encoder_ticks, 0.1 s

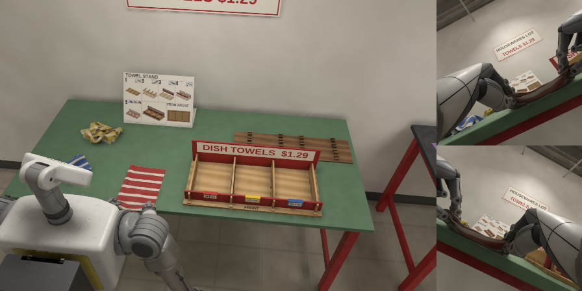R joints -12 24 -41 99 -120 -38 137, 461 -80 33, 87 21 -45, 46 1 89, 0, tips 16 38 135, 26 51 135, 8 54 137, -11 47 60. L joints 31 36 -102 98 -76 -93 129, 461 71 32, 87 -21 -45, -46 0 -89, 0, tips 17 -39 135, 28 -52 135, 8 -54 137, -11 -47 60. Torso joints 765. Base. Camera -454 -491 1363, 71 7 -70, 11 -99 1
1910,2315,1585,3174,681,1612,3605,0,16,38,135,26,51,135,8,54,137,-11,47,60,2397,2458,882,3158,1189,994,3511,0,17,-39,135,28,-52,135,8,-54,137,-11,-47,60,765,0,0,2048

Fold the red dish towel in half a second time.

1878,2266,1647,3230,754,1727,3506,0,21,75,118,19,35,128,5,36,126,-11,47,60,2418,2484,898,3232,1252,1027,3469,0,21,-74,118,20,-36,127,4,-36,125,-11,-47,60,766,0,0,2048
